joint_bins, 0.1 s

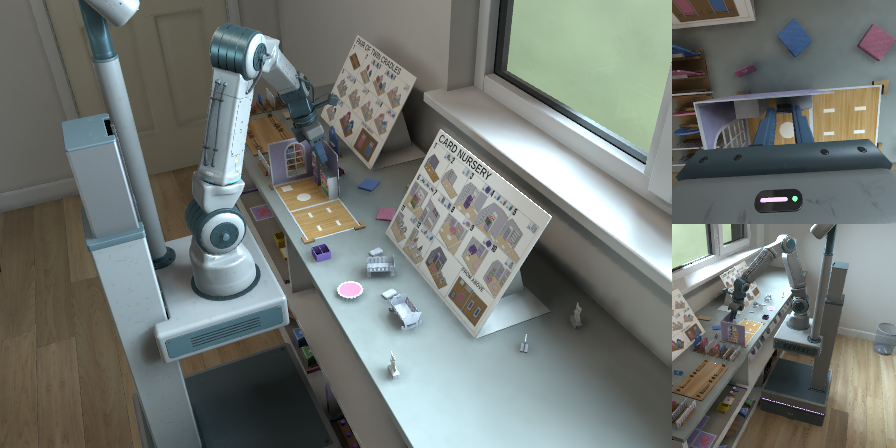R joints -6 14 41 121 -32 41 68, 416 267 839, 28 0 -96, 0 -100 0, 21. Torso joints 341. Base. Camera -110 -1229 1710, 29 77 -57, 92 -38 -5

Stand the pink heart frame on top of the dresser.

128 129 127 128 127 127 129 41 128 128 128 128
